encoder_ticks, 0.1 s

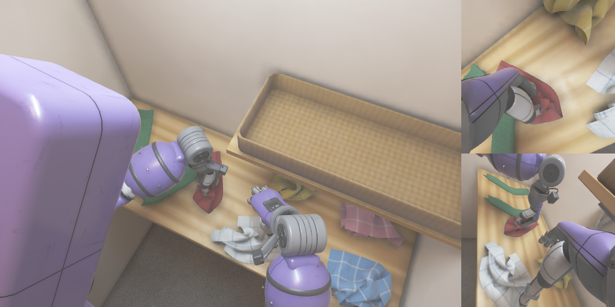R joints 23 20 -6 128 44 -97 -21, 380 -131 963, 0 0 -100, 65 76 0, 96, tips 15 -12 123, 21 106 124, 4 107 125, -13 107 122. L joints 46 11 -38 85 26 -102 38, 421 60 843, -58 -1 -82, -81 -2 58, 0, tips 16 -48 121, 23 -61 126, 5 -58 124, -13 -53 122. Torso joints 505. Base. Camera 132 -212 1748, 42 26 -87, 44 -90 -5
2310,2275,1981,3504,2547,948,1813,96,15,-12,123,21,106,124,4,107,125,-13,107,122,2570,2174,1620,3014,2342,889,2478,0,16,-48,121,23,-61,126,5,-58,124,-13,-53,122,505,0,0,2048

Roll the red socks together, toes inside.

2309,2275,1981,3503,2548,949,1812,96,15,-12,123,21,106,124,4,106,125,-13,107,122,2625,2168,1595,2899,2412,907,2484,0,21,-79,100,20,-32,113,5,-47,119,-13,-54,122,505,0,0,2048
